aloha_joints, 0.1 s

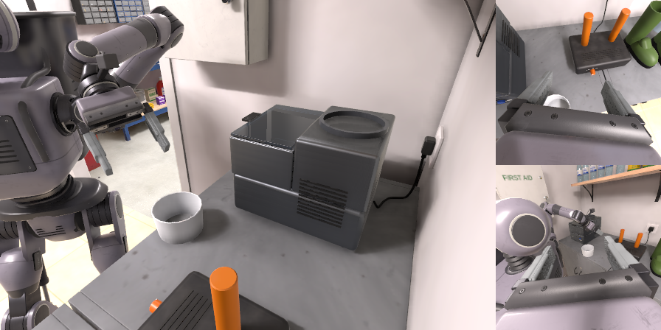R joints 74 33 -13 118 -59 69 -4, 287 -89 439, -8 99 -7, 99 8 8, 94. L joints 20 132 1 134 -93 64 73, 382 412 257, 63 39 -67, 45 -89 -9, 94. Torso joints 360. Camera 839 519 479, -85 17 -50, 21 98 -2
[0.347, 2.311, 0.022, 2.337, -1.616, 1.109, 1.277, 1.00, 1.291, 0.581, -0.227, 2.068, -1.037, 1.196, -0.073, 1.00, 0.360]

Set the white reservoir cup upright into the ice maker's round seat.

[0.193, 2.309, 0.120, 2.366, -1.693, 1.240, 1.546, 0.57, 1.293, 0.580, -0.227, 2.067, -1.037, 1.196, -0.073, 1.00, 0.359]
